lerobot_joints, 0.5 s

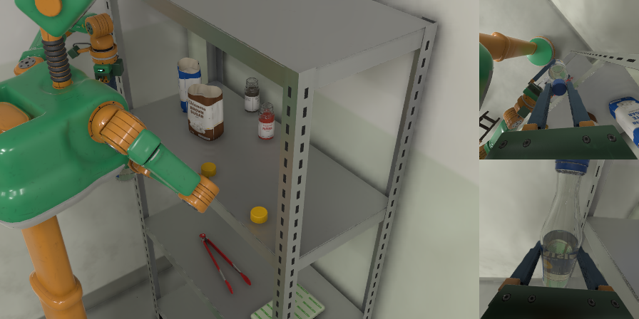R joints 32 33 -92 118 -10 -17 -136, 240 130 1027, 21 93 -31, 97 -23 -1, 64. L joints 104 45 -73 136 -64 101 -136, 240 126 1167, 0 0 -100, 78 63 0, 31. Torso joints 944. Camera -415 -979 1908, 58 56 -60, 69 -72 -1
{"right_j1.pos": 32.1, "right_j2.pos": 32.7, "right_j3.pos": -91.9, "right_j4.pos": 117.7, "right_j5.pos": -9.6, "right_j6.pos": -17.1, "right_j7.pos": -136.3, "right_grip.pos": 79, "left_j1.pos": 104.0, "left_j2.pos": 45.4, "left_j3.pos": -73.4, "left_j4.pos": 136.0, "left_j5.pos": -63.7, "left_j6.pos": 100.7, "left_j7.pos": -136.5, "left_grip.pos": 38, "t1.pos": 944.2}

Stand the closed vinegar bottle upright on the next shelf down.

{"right_j1.pos": 33.9, "right_j2.pos": 32.9, "right_j3.pos": -93.3, "right_j4.pos": 117.9, "right_j5.pos": -9.1, "right_j6.pos": -16.5, "right_j7.pos": -137.0, "right_grip.pos": 67, "left_j1.pos": 104.4, "left_j2.pos": 44.5, "left_j3.pos": -73.5, "left_j4.pos": 136.3, "left_j5.pos": -64.0, "left_j6.pos": 101.0, "left_j7.pos": -136.4, "left_grip.pos": 69, "t1.pos": 944.5}
